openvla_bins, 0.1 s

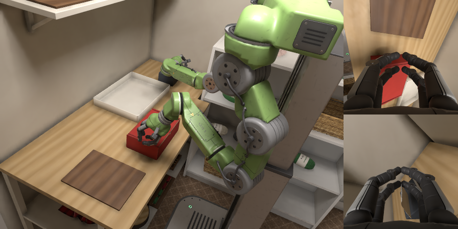R 68 -330 1604, 33 -30 89, 32 93 19, 0, tips 18 -5 146, 18 7 146, -18 7 146, -18 -6 146. L -112 95 1043, -57 53 63, -77 -61 -19, 4, tips 19 10 147, 18 -10 147, -18 -10 147, -18 10 147. Base. Camera 854, 13 -80 -59

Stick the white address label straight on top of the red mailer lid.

114 128 121 131 118 120 0 128 128 128 128 128 128 128 128 128 128 128 128 128 128 128 128 128 128 8 128 128 128 128 128 128 128 128 128 128 128 128 128 128 128
